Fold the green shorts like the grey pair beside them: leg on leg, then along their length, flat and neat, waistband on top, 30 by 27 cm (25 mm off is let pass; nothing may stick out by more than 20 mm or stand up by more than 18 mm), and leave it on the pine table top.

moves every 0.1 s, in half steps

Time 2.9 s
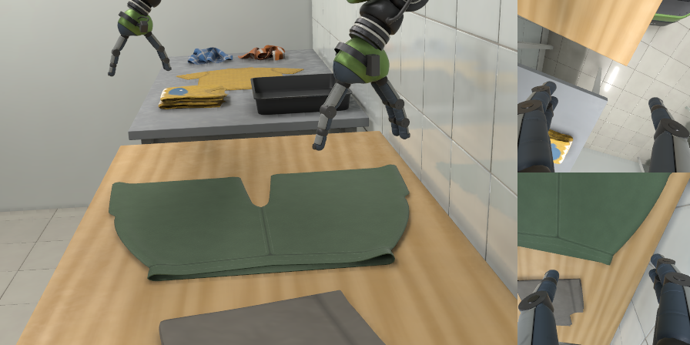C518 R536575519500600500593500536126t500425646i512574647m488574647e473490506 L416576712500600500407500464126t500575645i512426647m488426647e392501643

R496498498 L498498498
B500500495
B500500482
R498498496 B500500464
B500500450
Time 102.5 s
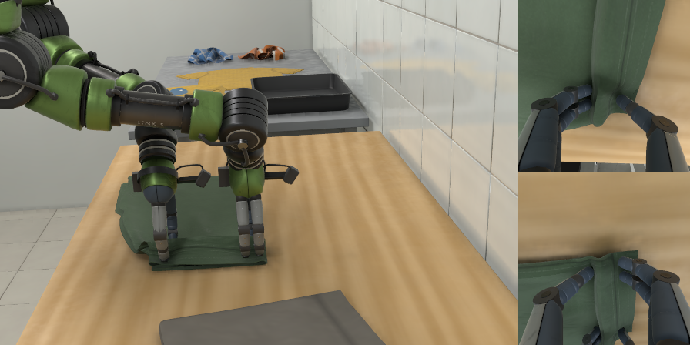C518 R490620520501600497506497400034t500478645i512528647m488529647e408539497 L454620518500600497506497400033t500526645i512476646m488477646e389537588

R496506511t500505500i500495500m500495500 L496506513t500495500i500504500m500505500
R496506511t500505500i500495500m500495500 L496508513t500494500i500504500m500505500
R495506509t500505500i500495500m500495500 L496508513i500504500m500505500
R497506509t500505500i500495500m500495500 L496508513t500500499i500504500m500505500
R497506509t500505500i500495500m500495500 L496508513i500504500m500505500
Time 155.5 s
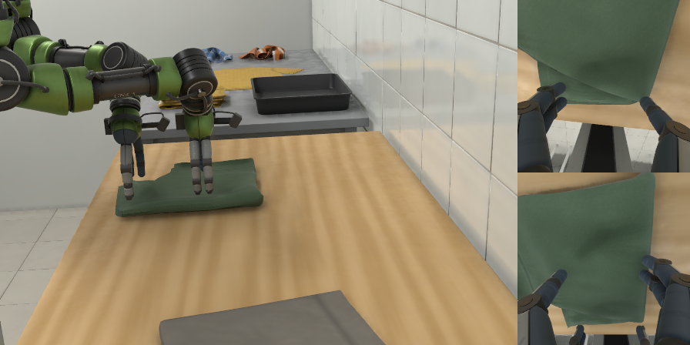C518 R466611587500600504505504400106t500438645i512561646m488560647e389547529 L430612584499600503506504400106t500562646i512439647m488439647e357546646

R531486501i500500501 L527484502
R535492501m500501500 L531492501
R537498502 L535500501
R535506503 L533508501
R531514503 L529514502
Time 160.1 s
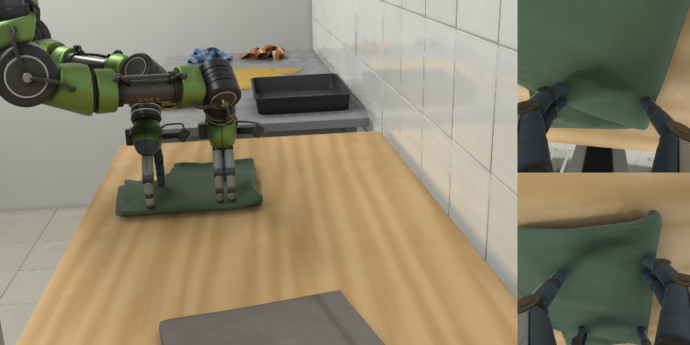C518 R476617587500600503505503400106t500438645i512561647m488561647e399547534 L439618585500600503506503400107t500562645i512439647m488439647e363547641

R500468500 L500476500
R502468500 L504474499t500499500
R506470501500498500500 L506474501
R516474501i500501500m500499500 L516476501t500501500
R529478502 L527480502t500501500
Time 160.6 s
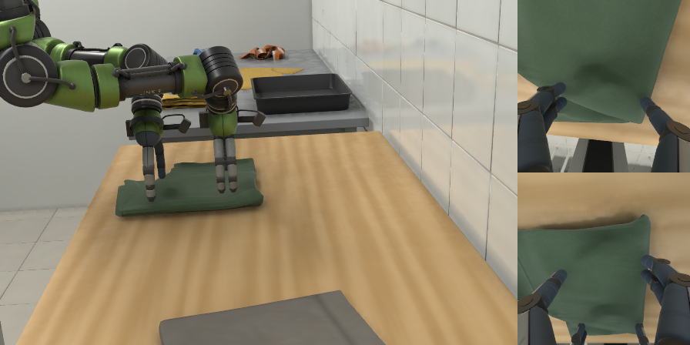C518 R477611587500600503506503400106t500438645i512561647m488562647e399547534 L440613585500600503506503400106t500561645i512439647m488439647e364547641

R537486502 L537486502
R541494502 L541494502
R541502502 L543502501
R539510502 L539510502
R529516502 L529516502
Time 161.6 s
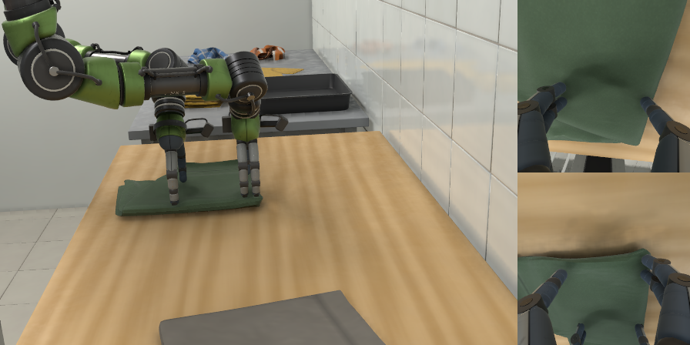C518 R488615588500600503506503400106t500438645i512561647m488561647e410545538 L451617585500600503506503400107t500562645i512439647m488439647e372547637

R500516500 L500514500
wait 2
Lt500499501
Lt500498501
hold
Ri500500499
Lt500498500
hold
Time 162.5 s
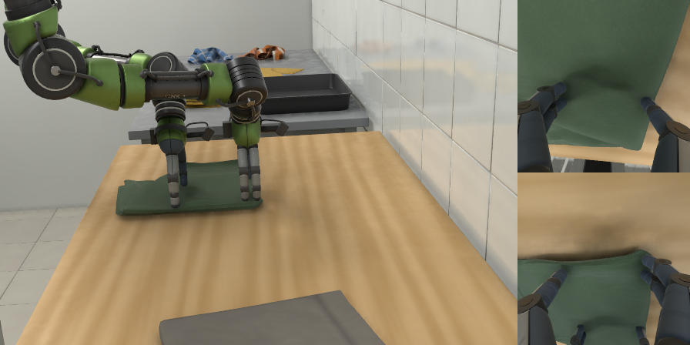C518 R488617588500600503506503400106t500438645i512561646m488561647e410545538 L451619585500600503506503400107t500563645i512439647m488439647e373547637

R498502500
R498504500 L496504501
Ri500499501
hold
R498502500m500501500 Lt500498501
hold
R498504500 L498504502
hold
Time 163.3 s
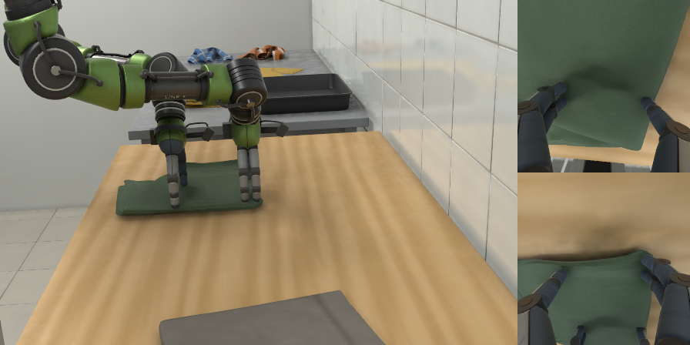C518 R488618588500600503506503400106t500438645i512561647m488561647e410545538 L451619585500600503506503400107t500563646i512439647m488439646e373547637

Lt500497501
Rm500500501
R500504500m500499500
Lt500497500
hold
hold
Ri500501500 Li500500499
R498502498 Lt500497501
hold
Rm500500501
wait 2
R498496498 L496498501i500500501
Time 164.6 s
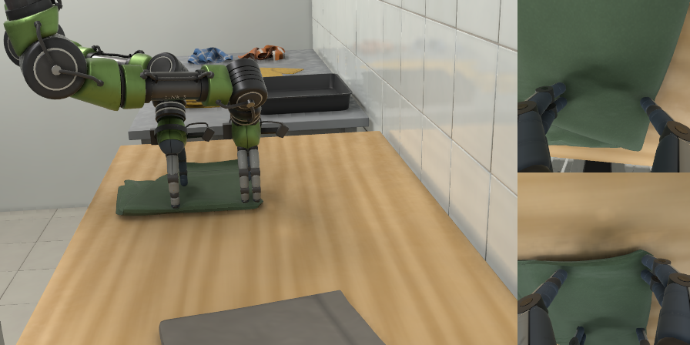C518 R488618588500600502506502400106t500438645i512561647m488561647e410545538 L451619585500600502506502400107t500562645i512439646m488439646e373547637

R498490498 L496492501
R500484498 L496486501t500497501
R500480498 L498480502
R498476498 L498478502
R498474498 L498476502
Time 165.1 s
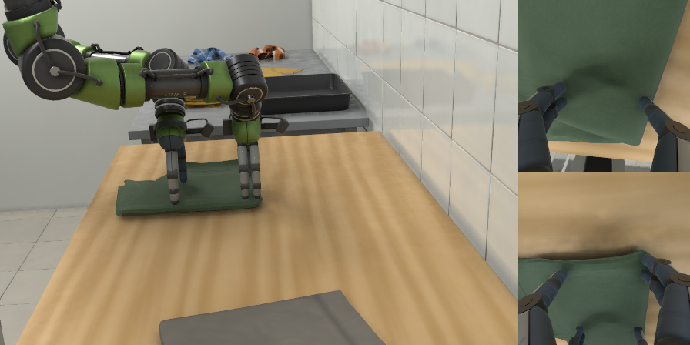C518 R488616588500600503506503400106t500438645i512561647m488561647e410545538 L451616586500600503506503400104t500560646i512439647m488439646e372547637

R498476498m500500499 L496476503t500502500
R500478498 L497476505
R497480494 L498476511t500502499
R498480488 L499478518
R497480480 L499478533
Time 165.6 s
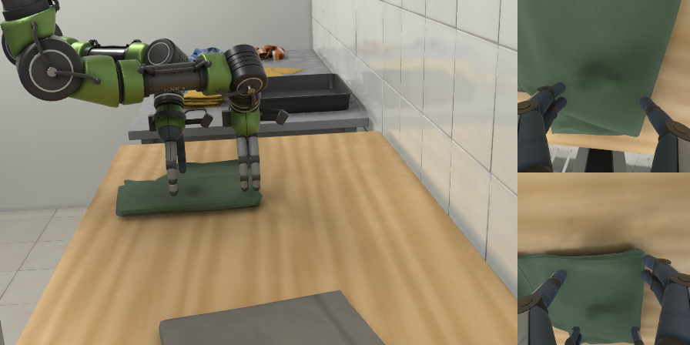C518 R488611587500600503506503400106t500438645i512561647m488561646e409545537 L451612587500600503506503400106t500561646i512439647m488439646e371547638

R498480472 L499478547t500501500
R496480462 L500478561
R495480456 L499480573
R494482450 L499482583
R493486446 L500484589
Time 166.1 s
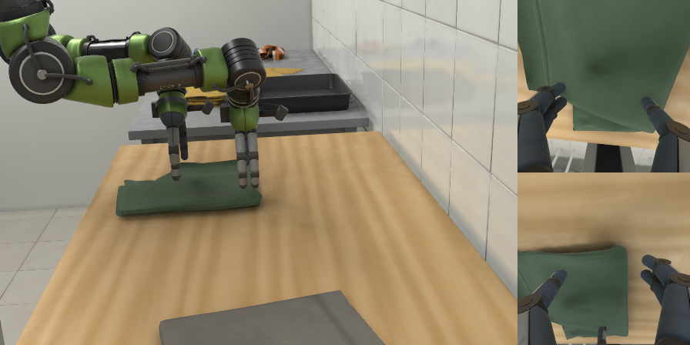C518 R488607579500600503506503400106t500438645i512561647m488561646e406546535 L451608599500600503506503400107t500563646i512439647m488439646e367547639

R495490444 L500486591
R496492448 L500490587
R496494462 L500494563
L498496537
L498498514
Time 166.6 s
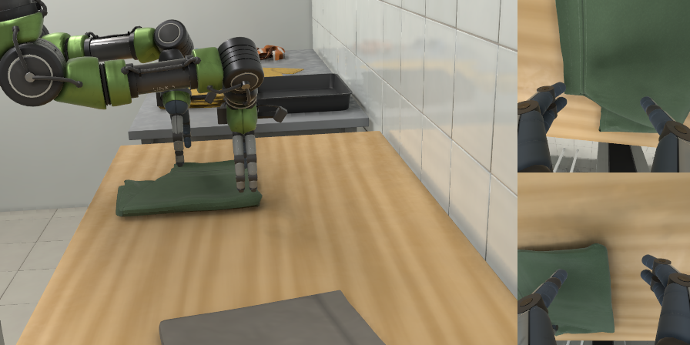C518 R487606570500600503506503400106t500438645i512561647m488561646e403546533 L451606614500600503506503400107t500563646i512439647m488439646e364547639

hold
hold
hold
hold
R497498484 L500498526
R497498466 L503496554498500498500
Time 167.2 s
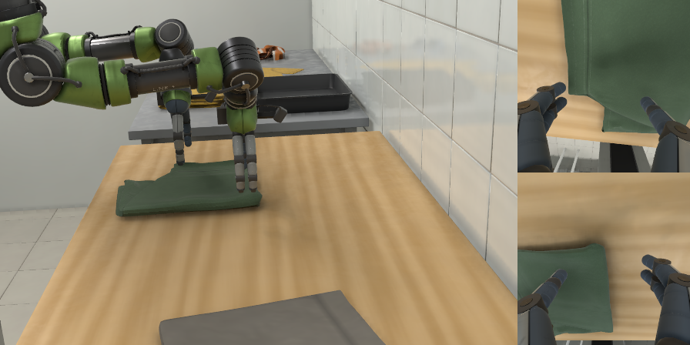C518 R487606569500600503506503400106t500438645i512561647m488561646e403546533 L452606617500600503506503400107t500563646i512439647m488439646e364547639

R494498452 L502496579
R494498448 L502498589
R493498446 L501500593
R491500445 L503500595
R491502445 L503502595502500502500
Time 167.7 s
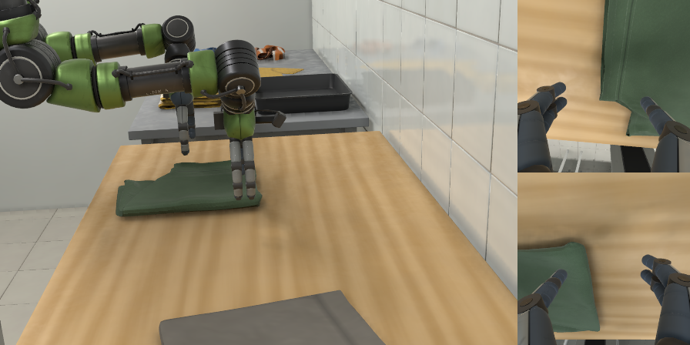C518 R486606558500600503506503400106t500438645i512561647m488561646e401547532 L453605635501600502506502400107t500563646i512439647m488439646e365547638

R491502445 L503502593
R494502448498502498500 L502504591
R492502451 L502504587
R492504453 L503504583
R493504455500500500500 L502504579
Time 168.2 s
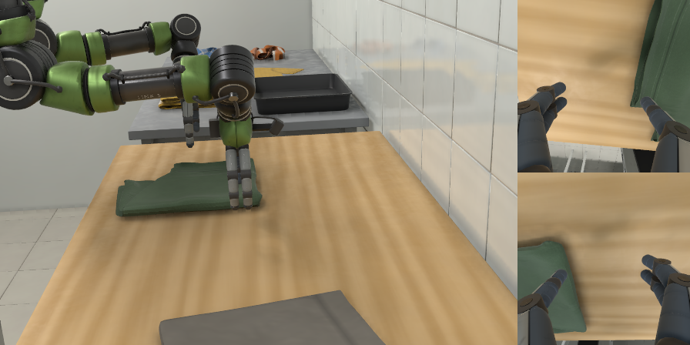C518 R485607548500600503505503400106t500438645i512561647m488561646e399547531 L453606653500600503506503400107t500563646i512439647m488439646e370547639

R493504459 L503504572
R494502462 L502504562
R494502475 L501502542
hold
L497500509
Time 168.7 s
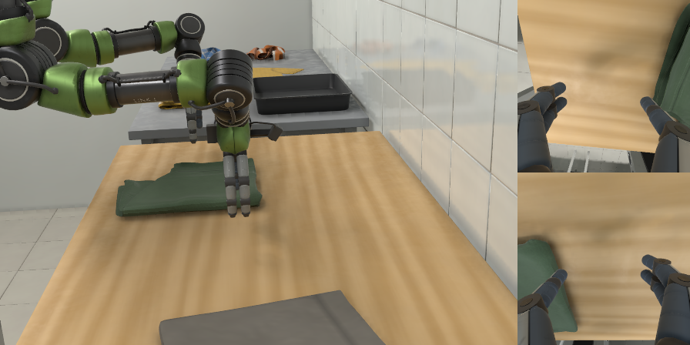C518 R484607542500600503506503400106t500438645i512561647m488561646e399547530 L454607663500600503506503400107t500563646i512439647m488439646e375547642

hold
hold
hold
R500500512500502500500t500509500i500492500m500491500 L491500491
R502500524t500513500i500488500m500487500 L483502480
R504500536500504500500t500512500i500488500m500487500 L473502470
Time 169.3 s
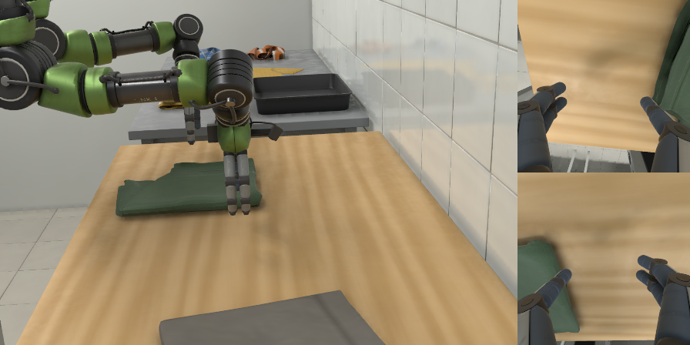C518 R484607544500600503505503400089t500447645i512553647m488552646e399547530 L452608661500600503506503400107t500563646i512439647m488439646e374547641

R505500544498504500500t500512500i500488500m500487500 L466504465
R506500552498506500500t500512500i500488500m500488500 L461504460
R507500558t500506500i500489500m500494500 L459506456
R508500562500506500500t500505500i500495500m500495500 L456506452
R508502565500506500500t500501500i500499500m500499500 L453506449
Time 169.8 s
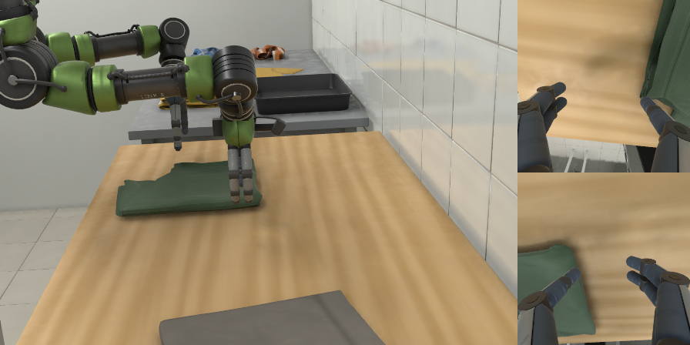C518 R486608555500600502501502400065t500458645i512540647m488540646e400547531 L445609653500600503506503400107t500563646i512439647m488439646e365547637

R507502568500508498500t500506500i500498500m500495500 L449506447
R507502570500508498500t500503500m500498500 L449506445
R507502570t500506500i500495500m500495500 L449506445
R509502571500506500500t500499500i500499500m500500501 L448508443
R509502571500506500500t500499500 L449508445
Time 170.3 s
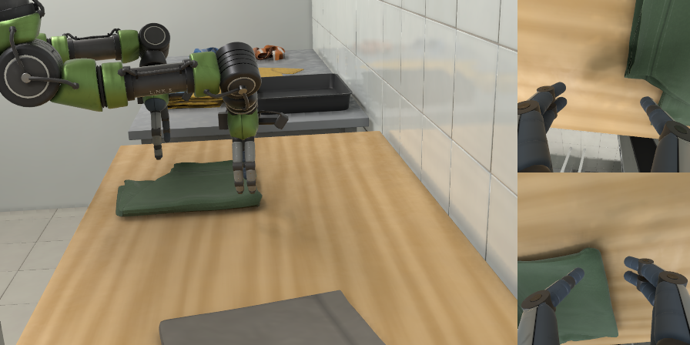C518 R488609569500600501496501400057t500463645i512537647m488537647e402546533 L435610641500600503506503400107t500563646i512439647m488439646e352545634

R509500569500508500500m500501500 L451506445
R507500568 L451506449
R506500564500506500500 L454506451
R505502560500506500500 L456506454
R507500554500506500500 L459506458
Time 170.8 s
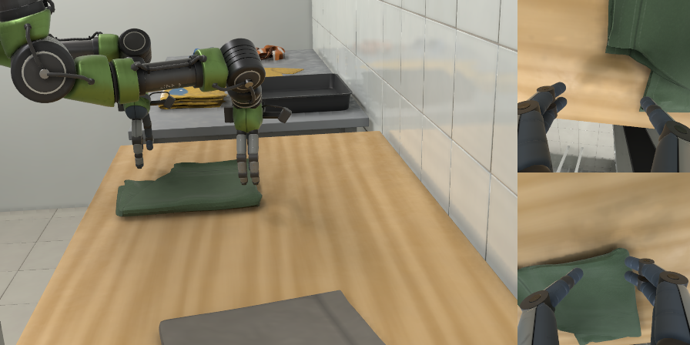C518 R490609583500600500492500400059t500461645i512538647m488537647e407546536 L426612631500600503506503400107t500563646i512439647m488439646e341543634

R506500548 L463504461
R504500540500504498500 L468504467
R502500528 L480502477
hold
hold
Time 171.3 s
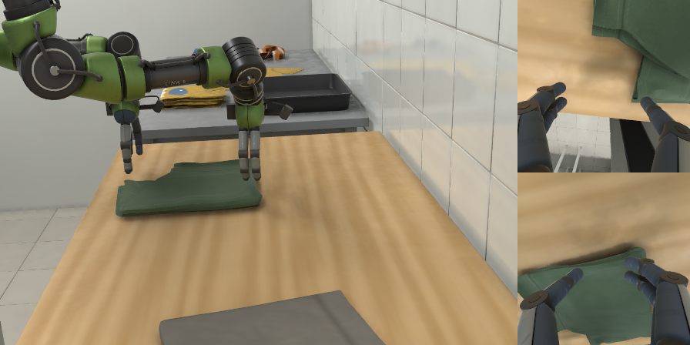C518 R491609589500600500490500401059t500461645i512538647m488537647e409545538 L421612626500600503506503400107t500563646i512439647m488439646e336541637

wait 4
R498498498
R497498496
hold
hold
hold
R498502500 L498502500
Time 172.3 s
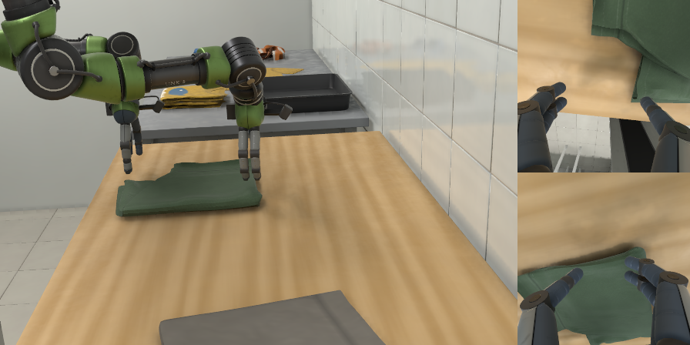C518 R491609589500600500490500401059t500461645i512538647m488537647e409545538 L421612626500600503506503400107t500563646i512439647m488439646e335541637

R498506500 L498506500
R498512500 L496510501
R500516500 L496512499
R500518500500498500500 L496514499
R498520500 L496516499
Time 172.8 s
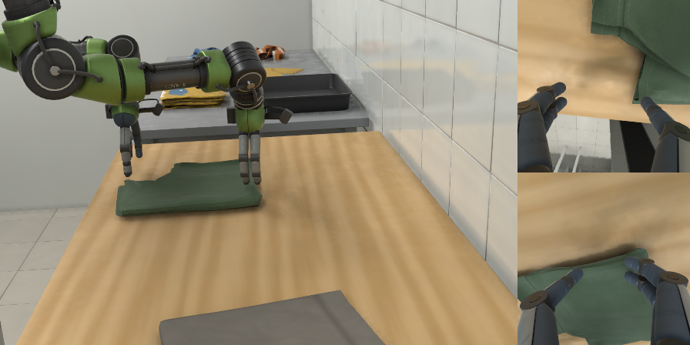C518 R491612589500600500490500401059t500461645i512538647m488537647e410545538 L421614626500600503506503400107t500563646i512439647m488439646e335541637

R498520498 L496518499
R498520500500498500500 L496518499
R500520500 L496516499
R500518500 L496516499
R500516500 L498514500
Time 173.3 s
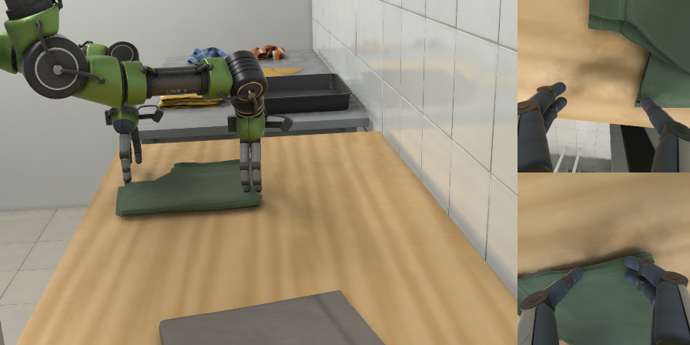C518 R491616589500600500491500400059t500461645i512538647m488537647e411545539 L420618626500600503506503400107t500563646i512439647m488439646e336541637

R498514498 L498512500
hold
hold
R498502500 Lt500499500
hold
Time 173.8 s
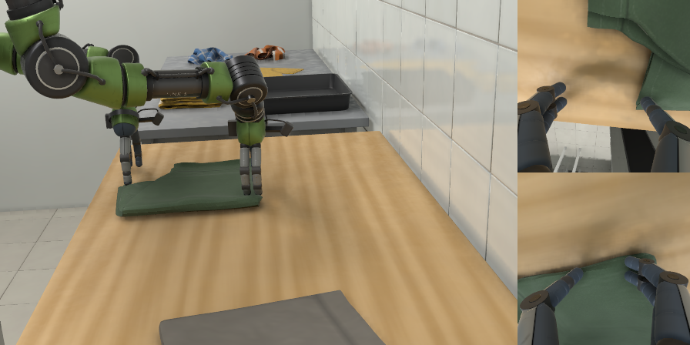C518 R491618589500600500491500400059t500461645i512538647m488537646e411545539 L420620626500600503506503400107t500562646i512439647m488439646e336541637

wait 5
R498502498 L498502498
Rt500499500
R498504498
L498502500
R498504500m500501500 L498504500
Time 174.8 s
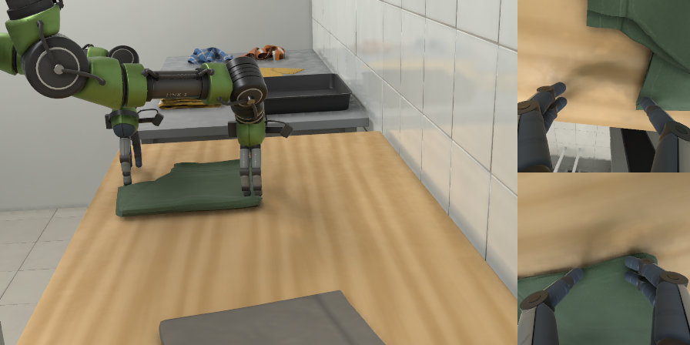C518 R491618589500600500491500400059t500461645i512538647m488537646e411545539 L420620626500600503506503400106t500562645i512439647m488439646e336541637

hold
hold
hold
R498504498 L498504500
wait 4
R498504500
hold
Rm500501501
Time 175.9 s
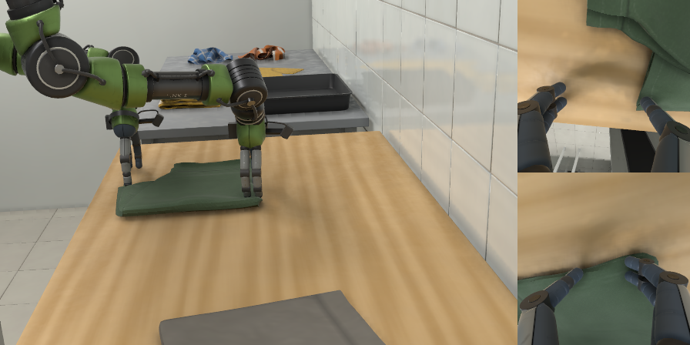C518 R491619589500600500491500400060t500461645i512538647m488538647e411545539 L420620626500600502506502400106t500562645i512439647m488439646e336541636

hold
Rm500500501
Rt500499501
hold
R498500498 L498500500
R498494498 L500494500
R498486498t500499500 L500490500t500500501
R498480498 L500484500
R498474498 L500480500
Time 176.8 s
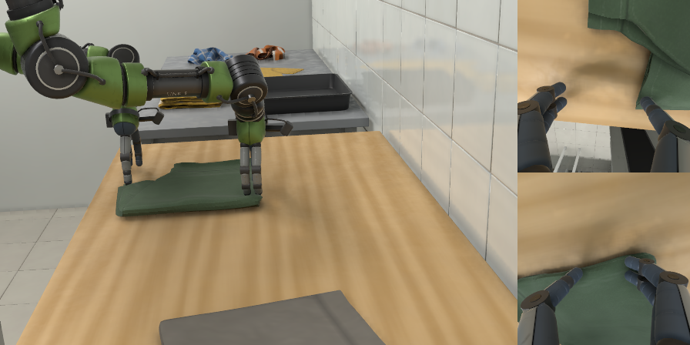C518 R491617589500600500491500400060t500460646i512538647m488538647e411545539 L420619626500600503506503400107t500562646i512439647m488439646e336541636

R498470498t500500499m500500499 L500476498502502500500
R498470500t500501499 L502474498t500500499
R498470500500502500500 L502476500
R498472500 L502478500502500500500
R498476498 L502480500
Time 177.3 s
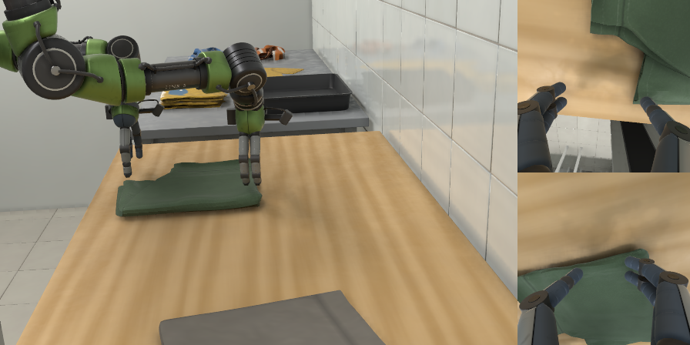C518 R491611589500600500490500400059t500461645i512538647m488538646e410545538 L421614626500600504505504400107t500562645i512439647m488439646e336541637

R498482498
L500492500
hold
hold
hold
R496496490500498500500t500495500i500505500m500505500 L512496498
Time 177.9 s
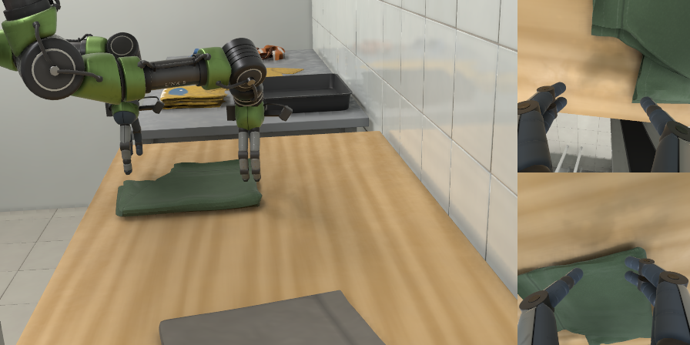C518 R490610589500600500490500400059t500461645i512538647m488538646e409545538 L421613626500600504505504400107t500562645i512439647m488439646e335541637

R493494479t500486500i500513500m500514500 L526492496
R489492467500496500500t500479500i500521500m500521500 L540490496498500500500
R487492459500494500500t500478500i500522500m500524500 L548488494
R487490454500494500500t500478501i500522501m500522501 L556486493
R486490450500492500500i500514500 L562486494498500500500
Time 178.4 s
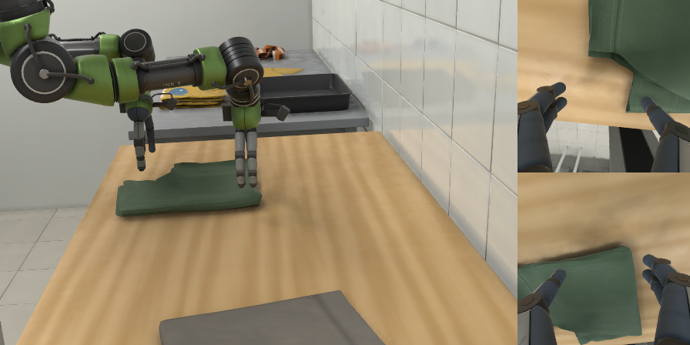C518 R489608582500600500494500400117t500432646i512567648m488567647e406546536 L430611625500600503505503400107t500562645i512439647m488439646e343543638

R483490446500492500500t500491500i500511499m500510499 L568486493
R483488442500492500500t500495499 L572488493496500501500
R482488440500492500500m500503499 L576490492
R482488436498492502500 L578490492496498499500
R484486436498490500500 L580492493
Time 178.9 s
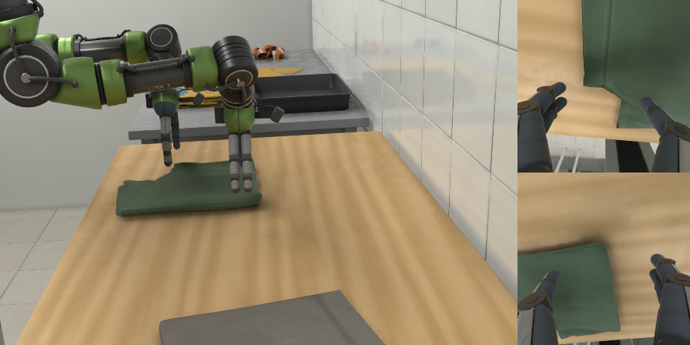C518 R486606570500600500500500400126t500425645i512574647m488574646e402546533 L445609624499600501506501400107t500562645i512439647m488439646e357546638

R481486434498490500500 L580494493
R481486434500490500500 L582496491498500498500
R481486434500490500500 L582498491496500499500
R481486434500492500500 L582498491
R479486434500492500500 L580500491
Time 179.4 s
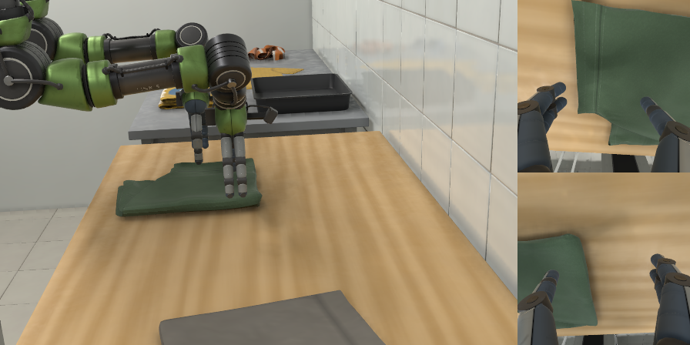C518 R482603557500600500506500400126t500425645i512574647m488574646e397547531 L462608622500600499506499400107t500562645i512439647m488439646e373547639

R482486436500492500500 L578502492498500500500
R482488438498490500500 L574502492
R483488442498492500500 L570504493498500498500
R483490444498492502500 L568504493498500498500
R484488450500492500500 L562506494
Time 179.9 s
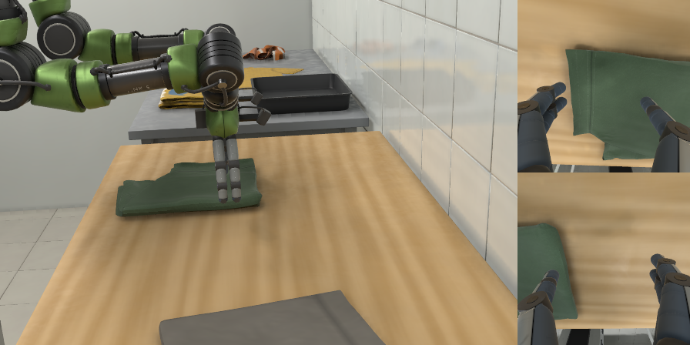C518 R479601544500600500512500401126t500425645i512574647m488574646e395547531 L477609621500600498506498400107t500562645i512439647m488439646e389545639

R487490454 L558506495498500498500
R487490457500494500500 L550506494
R488492463 L542504495498500498500
R492494475498496500500 L528502496
hold
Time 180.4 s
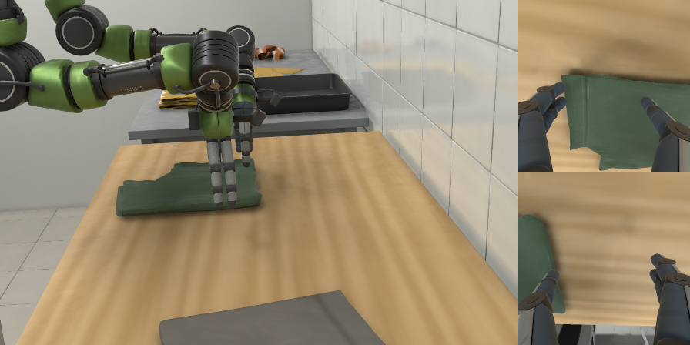C518 R477600537500600500516500401126t500425645i512574647m488574646e394547531 L486611620500600496506496400107t500562645i512439647m488439646e399542639

hold
hold
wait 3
L498502500
L500506498
L500508498
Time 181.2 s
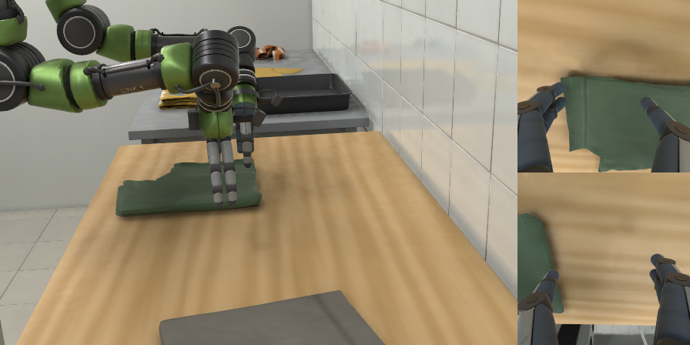C518 R477600537500600500516500401126t500425645i512574647m488574646e394547531 L487611619500600496506496400107t500562645i512439647m488439646e400541639

L499510496
L500512498
L500514498
L500514500
L498516500
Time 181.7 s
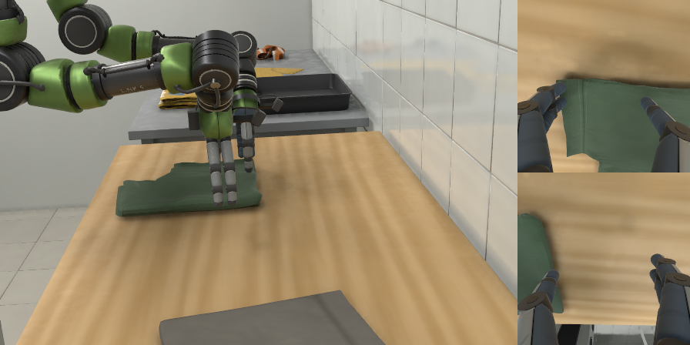C518 R477600537500600500516500401126t500425645i512574647m488574646e394547531 L487614619500600496506496400107t500562645i512439647m488439646e401541639

L498516502
L497516505
L499514506
L499514506
L499514506
